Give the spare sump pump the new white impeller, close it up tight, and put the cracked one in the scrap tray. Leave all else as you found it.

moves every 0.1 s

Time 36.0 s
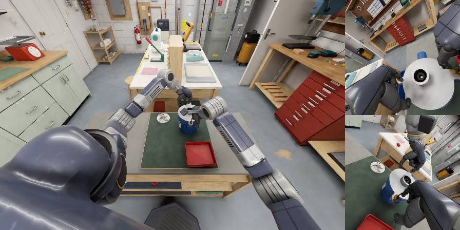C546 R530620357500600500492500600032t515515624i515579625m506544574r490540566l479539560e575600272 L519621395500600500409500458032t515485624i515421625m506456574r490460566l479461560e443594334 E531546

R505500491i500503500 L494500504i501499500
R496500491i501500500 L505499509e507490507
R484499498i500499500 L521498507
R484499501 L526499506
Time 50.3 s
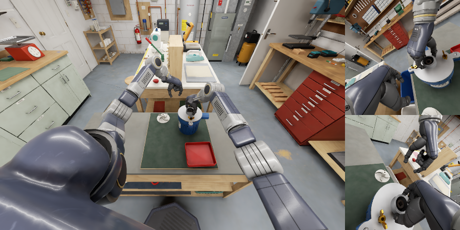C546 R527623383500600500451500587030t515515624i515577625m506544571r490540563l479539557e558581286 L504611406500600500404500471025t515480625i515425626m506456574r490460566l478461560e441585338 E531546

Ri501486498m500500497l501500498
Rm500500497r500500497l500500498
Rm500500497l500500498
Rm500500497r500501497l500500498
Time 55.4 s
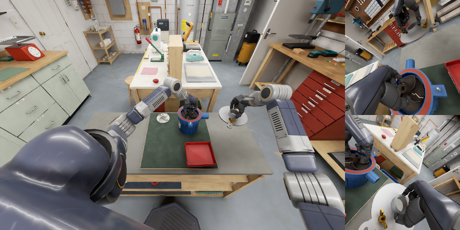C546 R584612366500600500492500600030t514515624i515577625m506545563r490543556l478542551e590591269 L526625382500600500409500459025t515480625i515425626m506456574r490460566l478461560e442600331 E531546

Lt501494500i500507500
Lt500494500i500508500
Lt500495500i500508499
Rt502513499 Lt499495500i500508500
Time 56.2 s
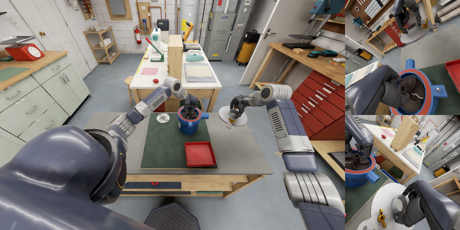C546 R584612366499600500492500600030t515515625i515576626m506545563r490543556l478542551e590591269 L526625382500600500409500459010t515471624i515437626m506456574r490460566l479461559e442600331 E531546

Lt505460481i508539478
Lm500500497r500500497l501500497
Lt505461481i508539478m500500497r500500497l501500498
Lm500500497l500500498
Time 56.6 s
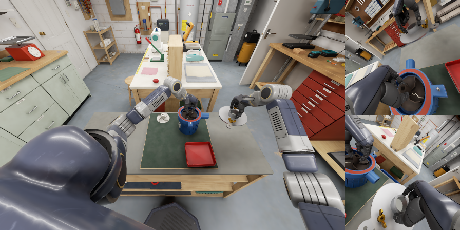C546 R584612366500600500492500600030t515515625i515576626m506545563r490543556l478542551e590591269 L526625382500600500409500458008t515470624i516438625m507456570r490460562l479461556e442600331 E531546

Lm500500497r500500497l500500498
hold
Lm500500497r500499497l500499498
hold
L499498499m500500497r500499498l500499498
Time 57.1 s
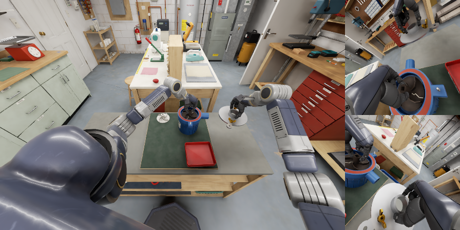C546 R584612366500600500492500600030t515515625i515576626m506545563r490543556l478542551e590591269 L526625382500600500409500459008t515470624i515438625m507456565r490459558l478460552e442600331 E531546

hold
Lm500499497r500499498l500499499
hold
hold
L499496499r499498499l500499499
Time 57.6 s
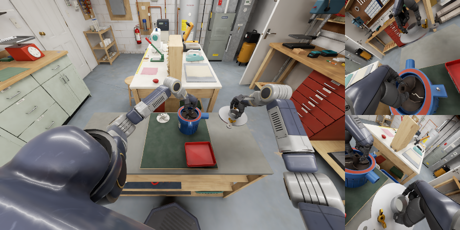C546 R584612366499600500492500600030t515515625i515576626m506545563r490543556l478542551e590591269 L526625382500600500409500459008t515470624i515438625m507455563r490458556l478459551e442600331 E531546

L499494499
L499490499
L499485499
L499481498
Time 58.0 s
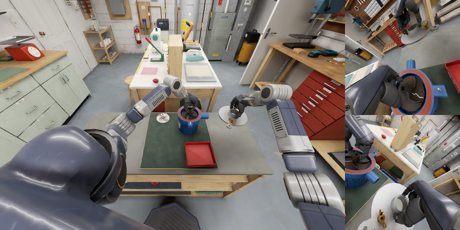C546 R584612366499600500492500600030t515515625i515576626m506545563r490543556l478542551e590591268 L526622382500600499409499459008t516470624i515438626m507455563r490457555l478458551e442599331 E531546

L499479498
L500474498
L501473496
Rt499514498 L502474487
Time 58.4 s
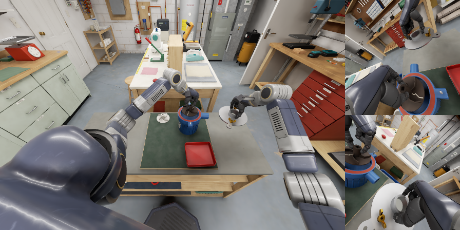C546 R584612366500600500492500600030t515515625i515576626m506545563r490543556l478542551e590591268 L526613382500600500409500458008t515470624i515438625m507455563r490457555l478458551e443595333 E531546

L505481475
L508486464e498501499
L511490454e498505497
L512492449e501506497
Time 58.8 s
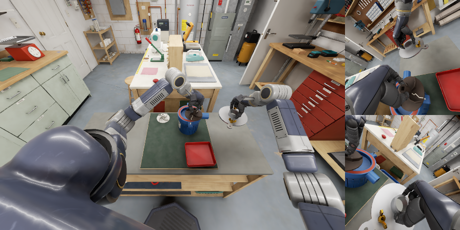C546 R584612366499600500492500600030t514515625i515576626m506545563r490543556l478542551e590591269 L530608365500600500409500458008t515470624i515438625m507455563r490457555l478458551e442595333 E531546

L512494448e504506498
L511501451e505508497
L510510458e504513494
L508525466e501520488
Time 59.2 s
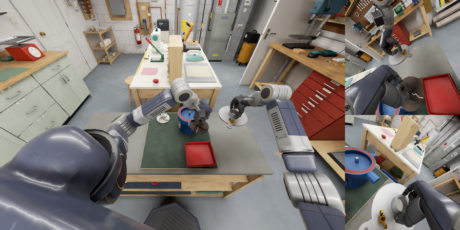C546 R584612367499600500492500600030t514515625i515576626m506545563r490543556l478542551e590591269 L534610346500600500409500458008t515470624i515438625m507455563r490457555l478458551e444599332 E531546

L506537473e497526482
L504544478e495529476
L504546479e494528473
L504546479e494526472
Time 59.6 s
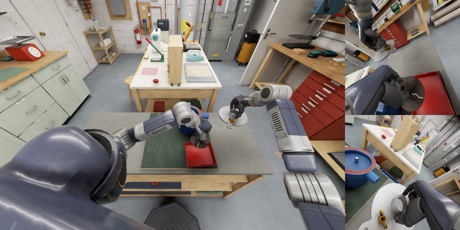C546 R584612367499600500492500600030t514515625i515576626m506545563r490543556l478542551e590591269 L536630337500600500409500459008t515470624i515438625m507455563r490457555l478458551e442611322 E531546

L503542481e495523473
L503531486e497516480
L502520491e498509488
Rt502514498 L500510495e499504494
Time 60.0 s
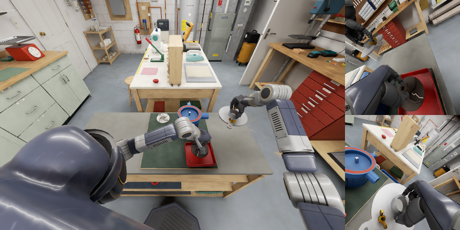C546 R584612367499600500492500600030t514515625i515576626m506545563r490543556l478542551e590591269 L537643332500600500409500459008t515470624i515438625m507455563r490457555l478458551e441618312 E531546

Le500501499
hold
hold
hold
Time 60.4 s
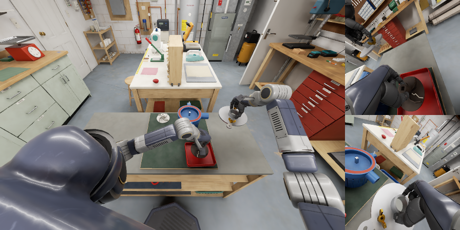C546 R584612367499600500492500600030t515515625i515576626m506545563r490543556l478542551e590591269 L537643332500600500409500459008t515470624i515438625m507455563r490457555l478458551e441619312 E531546

hold
L501503496
L502507493
L501513493
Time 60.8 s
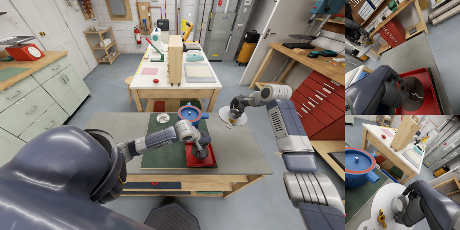C546 R584612367499600500492500600030t515515625i515576626m506545563r490543556l478542551e590591269 L538645330500600500409500459008t515470624i515438625m507455563r490457555l478458551e441619311 E531546

L500517495
L500519497
L500518499e497504492
L499515499e497503494
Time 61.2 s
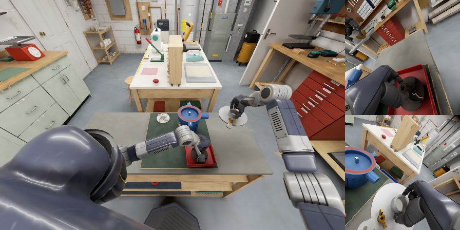C546 R584612367499600500492500600030t515515625i515576626m506545563r490543556l478542551e590591269 L538654330500600500409500459008t515470624i515438625m507455563r490457555l478458551e440622306 E531546

L499511499e498502496
L500507498e499501498
L500507499t502470488i506532485e500500499
Lt501489497i502511496e500500501
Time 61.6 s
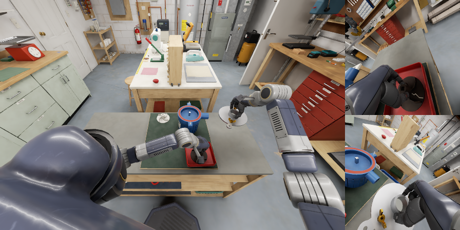C546 R584612367500600500492500600030t515515625i515576626m506545563r490543556l478542551e590591269 L538657330500600500409500459009t515470624i516438625m507455563r490457555l478458551e439623305 E531546

L499501499t500501500i500499500
Lt500502500i499498500
Rt500514498 Lt500503500i499497500
L499501499t500503500i500496500
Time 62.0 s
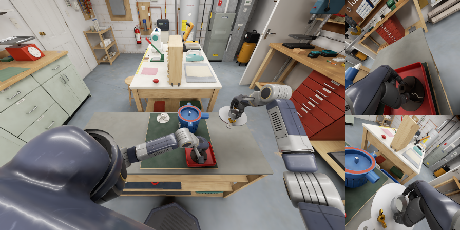C546 R584612367499600500492500600030t515515625i515576626m506545563r490543556l478542551e590591269 L538657330500600500409500459014t515473624i515434626m507455563r490457555l478458551e439623305 E531546

Lt500510500i500490500m500501505r500502504l501502503
Lt500508500i500492500m500501506l501503505
Lm500500506r500502507l501503505
Lt500501500m499500506r500500504l500501505
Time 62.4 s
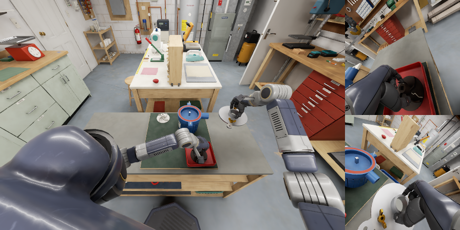C546 R584612367500600500492500600030t515515625i515576626m506545563r490543556l478542551e590591269 L538657330500600500409500459025t515481624i515426626m507456569r490459561l478461556e439623305 E531546

L499497499m499501505r500500502
L499492499m500501504r500500502l500500503
L496486498m500500502r500500502l501500502
L489481498r500500502
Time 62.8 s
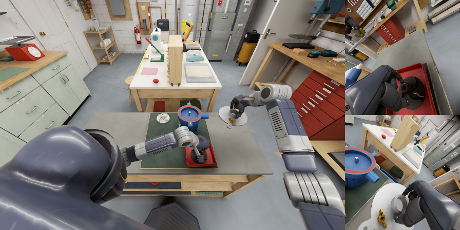C546 R584612367499600500492500600030t515515625i515576626m506545563r490543556l478542551e590591269 L537653329500600500409500459025t515481624i515425626m506457574r490459564l478461559e439622305 E531546

L477479497500499500500m500500501r500500502
L464481495500498500500
L456484496500498500500r500501501e466494481
L453487498500498500500
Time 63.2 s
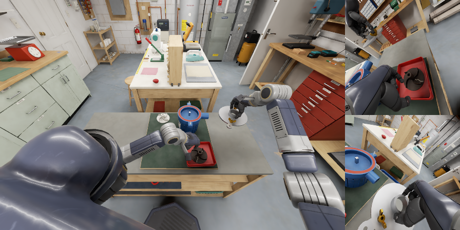C546 R584612367499600500492500600030t515515625i515576626m506545563r490543556l478542551e590591269 L521645329501600500410501456025t515481624i515425626m506457574r490460566l479461560e428621299 E531546

L454490506500498501500
L458493517500498501500
L463496528500498501500
L466499535500498500500
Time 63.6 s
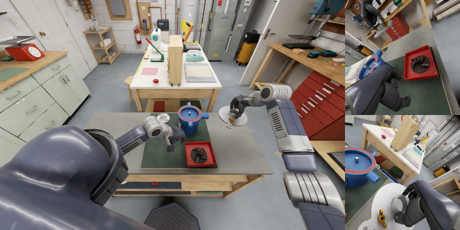C546 R584612367499600500492500600030t515515625i515576626m506545563r490543556l478542551e590591269 L504643338500600500412500453025t515481624i515425626m506457574r490460566l479461560e415615293 E531546

L468499539500498500500
L468499540500498500500
L469499540500498500500
L469500540500497500500
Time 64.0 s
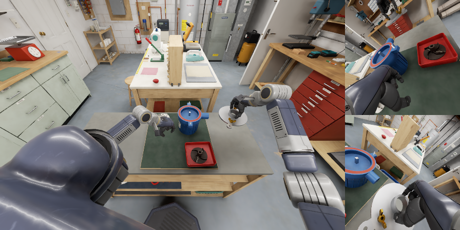C546 R584612367500600500492500600030t515515625i515576626m506545563r490543556l478542551e590591269 L490643356500600500413500450025t515481624i515425626m506457574r490460566l479461560e410609295 E531546

L469499539
L469499539501498501500e495487515
L473500541501498501500e498486519
L481501542500497500500e504488524
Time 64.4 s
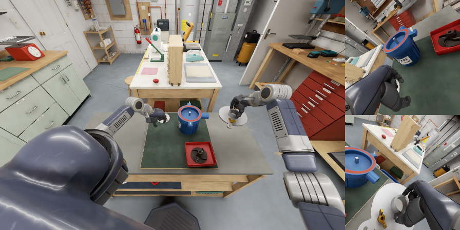C546 R584612367500600500492500600030t515515625i515576626m506545563r490543556l478542551e591591269 L478643374500600500415500448025t515481624i515425626m506457574r490460566l479461560e408604301 E531546

L491503544e511490529
L501506546501498500500e517490534
L508507546501498500500e522489536
L510507545501497500500e526489535
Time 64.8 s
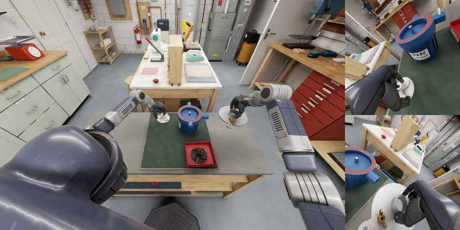C546 R584612367500600500492500600030t515515625i515576626m506545563r490543556l478542551e591591269 L479646395500600499416500445025t515481624i515425626m506457574r490460566l479461560e415599314 E531546

L509506537e525491530
L507504525
L504501513501499501500
L501499504
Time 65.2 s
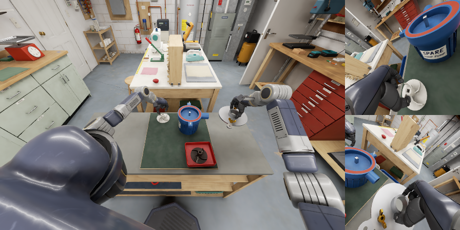C546 R584612366500600500492500600030t515515625i515576626m506545563r490543556l478542551e590591269 L481648405500600500417500444025t515481624i515425626m506457574r490460566l479461560e422596323 E531546

hold
hold
hold
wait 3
L501499497
